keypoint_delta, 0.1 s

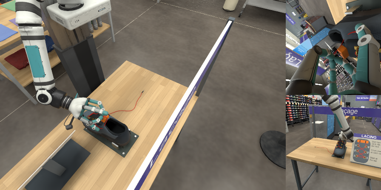R -182 646 366, 90 40 -19, 19 5 98, 2, tips 0 -8 133, 89 -29 145, 5 8 135, -6 6 133, -90 -29 145. Base. Camera 849, 0 80 61, 100 0 0

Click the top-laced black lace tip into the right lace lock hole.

R500502500501500504499499495t500505496i500500500m495492493r505496496l500500500 B500500500
